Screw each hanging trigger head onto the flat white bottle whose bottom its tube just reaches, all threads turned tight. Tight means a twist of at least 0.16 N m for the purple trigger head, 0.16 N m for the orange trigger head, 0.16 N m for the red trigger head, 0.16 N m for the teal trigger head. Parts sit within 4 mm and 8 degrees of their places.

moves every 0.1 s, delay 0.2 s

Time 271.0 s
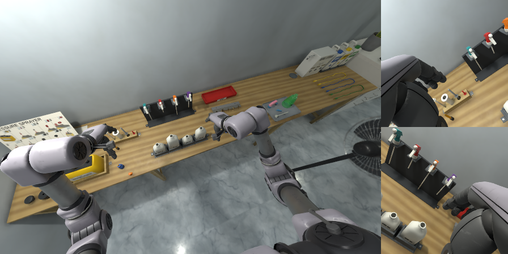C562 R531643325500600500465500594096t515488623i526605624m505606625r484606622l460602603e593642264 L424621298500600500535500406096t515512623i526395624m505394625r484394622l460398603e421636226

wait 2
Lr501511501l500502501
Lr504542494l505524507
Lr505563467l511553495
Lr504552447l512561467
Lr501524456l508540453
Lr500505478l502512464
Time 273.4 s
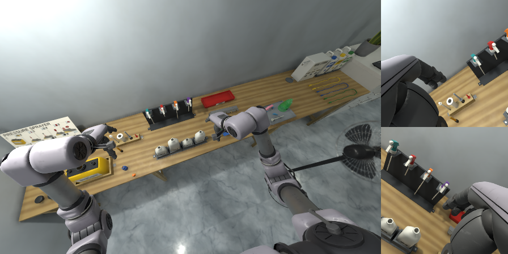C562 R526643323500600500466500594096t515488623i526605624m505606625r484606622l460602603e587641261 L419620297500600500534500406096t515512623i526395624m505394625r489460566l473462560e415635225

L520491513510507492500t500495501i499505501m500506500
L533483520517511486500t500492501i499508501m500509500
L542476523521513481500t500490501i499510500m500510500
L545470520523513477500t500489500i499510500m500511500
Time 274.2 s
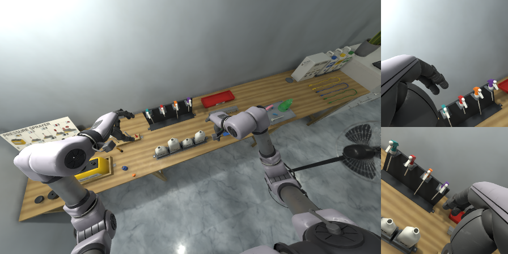C562 R526642323500600500466500594096t515488623i526605624m505606625r484606622l460602603e587641261 L444604309542584533516529406069t515496624i524411626m505411625r489460566l473462560e418638225

L523452496516509468500t501483499i500506500m500507499r500500498l500500498
L515451493514508467500t499500500i500502500m500502500r500499500l500501500
L508451490513508466500t500498500i500504500m500504500r500500501l500500501
L500452489512508465500t500493499i500505500m500505500r500499500l500500501
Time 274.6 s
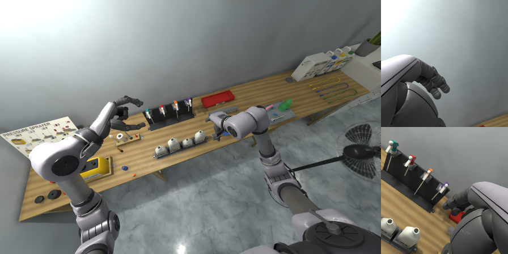C562 R526642323500600500466500594096t515488623i526605624m505606625r484606622l460602603e587641261 L456584309576550541520543412049t516483624i524419626m505419625r489460565l473462559e421639224

L493454488511507465500t500501500i500501500m500501500r500501500
L486456488509507464500t500502500
L479458488508507464500
L472462489507506464500
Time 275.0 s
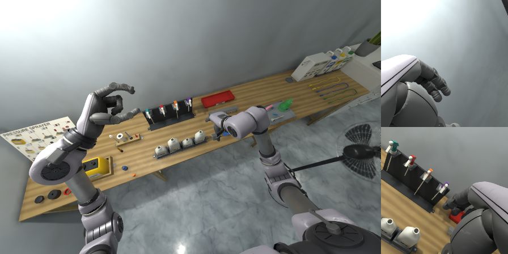C562 R526642323500600500466500594096t515488623i526605624m505606625r484606622l460602603e587641261 L456563304593502536532544416043t515481624i523423626m505423625r489460566l473463560e424641223

L467467490506506464500
L460474491504506464500r500499500
L454480493503506463500
L450487496502506463500
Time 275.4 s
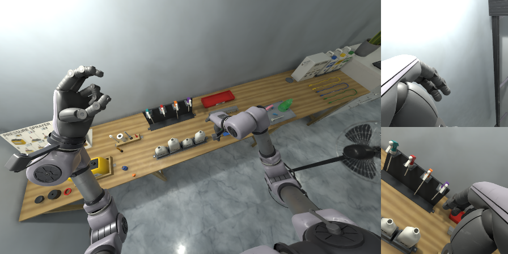C562 R526642323500600500466500594096t515488623i526605624m505606625r484606622l460602603e587641261 L444546299585454526543532415048t515485624i523421626m505422625r489461566l473463560e427643222

L450493499501506463500
L448500501501506463500
L447507503500506463500
L447514506499506463500
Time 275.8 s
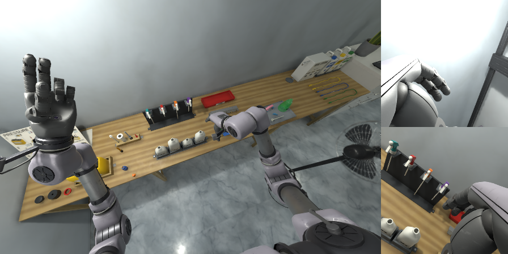C562 R526642323500600500466500594096t515488623i526605624m505606625r484606622l460602603e587641261 L423540298554418519546510412048t515485624i523421626m505422625r489460566l473463560e430645221

L448520508498506463500
L448527511497506463500
L451533512496506464500
L456540514496506464500
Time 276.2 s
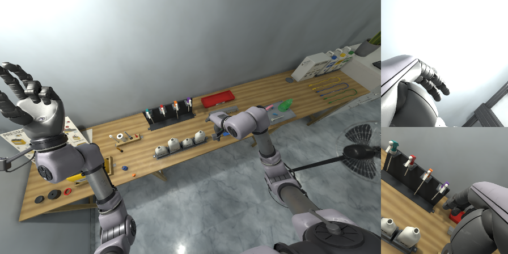C562 R526642323500600500466500594096t515488623i526605624m505606625r484606622l460602603e587641261 L400545300509402519537486408048t515485624i523421626m505422625r489460566l473463560e434646220

L464544514495505466500
L469550516495505467500
L473553517494506467500
L478554516493506469500
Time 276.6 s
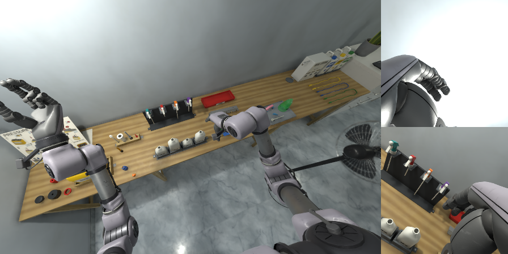C562 R526642323500600500466500594096t515488623i526605624m505606625r484606622l460602603e587641261 L381562306465410526518466408048t515485624i523421626m505422625r489460566l473463560e437647219

L483556516493506469500
L489558516492505469500
L494559515492505469500
L501559514491506470500
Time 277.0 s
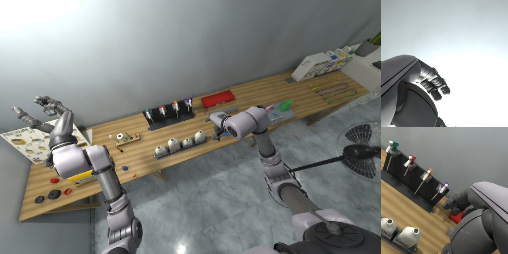C562 R526642323500600500466500594096t515488623i526605624m505606625r484606622l460602603e587641261 L371585314433436538492455411048t515485624i523421626m505422625r489460566l473463560e439648219

L506559513491506472500
L512557511491507473500
L516558510491507472500
L520555508490507473500
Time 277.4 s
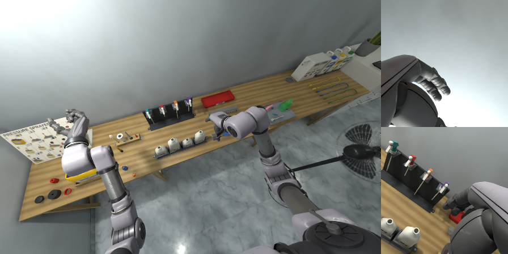C562 R526642323500600500466500594096t515488623i526605624m505606625r484606622l460602603e587641261 L372611320418473550466453419048t515485624i523421626m505422625r489460566l473463560e442649218

L524554507489507473500
L530552504489507474500
L534549501488508474500
L538547499488508475500
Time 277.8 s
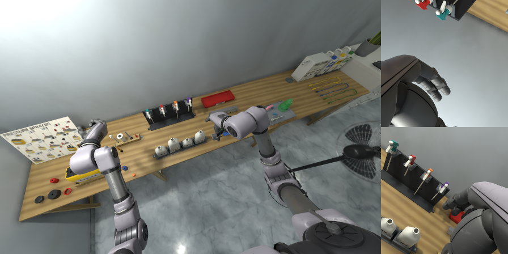C562 R526642323500600500466500594096t515488623i526605624m505606625r484606622l460602603e587641261 L381636323420512559442459430048t515485624i523421626m505422625r489460566l473463560e444649217

L539544498488509475500
L542541496488509475500
L545538492487510476500
L548534489486511476500
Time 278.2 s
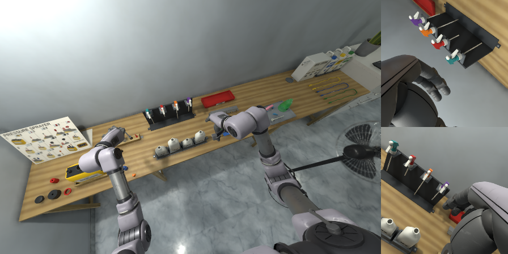C562 R526642323500600500466500594096t515488623i526605624m505606625r484606622l460602603e587641261 L397656323438548562422473444048t515485624i523421626m505422625r489460566l473463560e446650216

L549530486486511477500
L545524486488510479500
L538519488490509483500
L524511493493506489500
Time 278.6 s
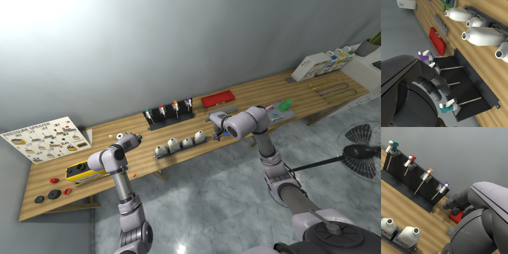C562 R526642323500600500466500594096t515488623i526605624m505606625r484606622l460602603e587641261 L418671317467576557409491460048t515485624i523421626m505422625r489460566l473463560e448650215

hold
L501500500
hold
hold
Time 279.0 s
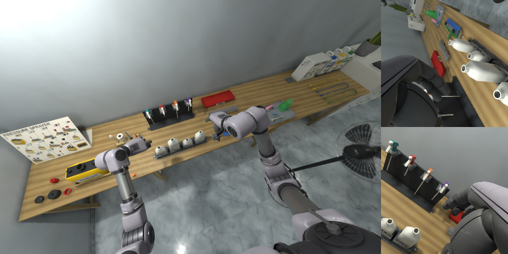C562 R526642323500600500466500594096t515488623i526605624m505606625r484606622l460602603e587641261 L427675314481583552406500466048t515485624i523421626m505422625r489460566l473463560e449650215

hold
B501499500
B504494500
L500500500 B508486500
B513477500
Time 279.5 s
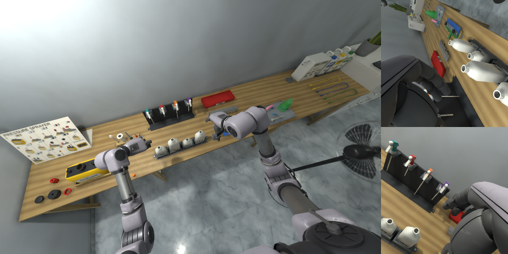C562 R526643323500600500466500594096t515488623i526605624m505606625r484606622l460602603e588641262 L427675315481583552406500466048t515485624i523421626m505422625r489460566l473463560e449650216

B518469500
B522462500
B526456500
B529451501
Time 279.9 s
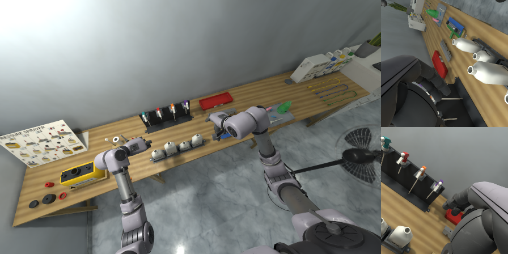C562 R532643329500600500464500593096t515488623i526605624m505606625r484606622l460602603e595642269 L433676318480583552407500464048t515485624i523421626m505422625r489460566l473463560e457651220

B532446501
B535441501
B537438500
B537437500
